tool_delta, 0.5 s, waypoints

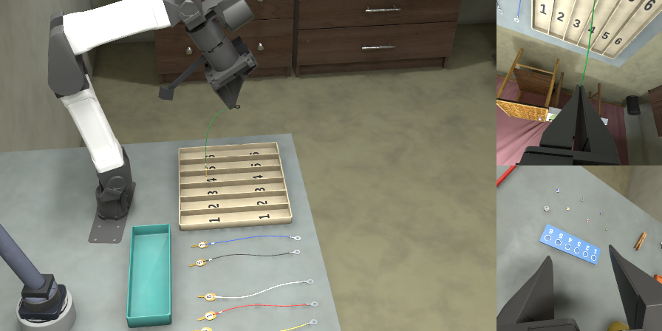R -89 853 462, 70 71 0, 50 -50 -70, 75. L -46 746 1139, 46 88 13, -27 0 96, 2. Camera 1782, -1 62 78, 100 1 0

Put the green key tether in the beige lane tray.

L512485670502504500498
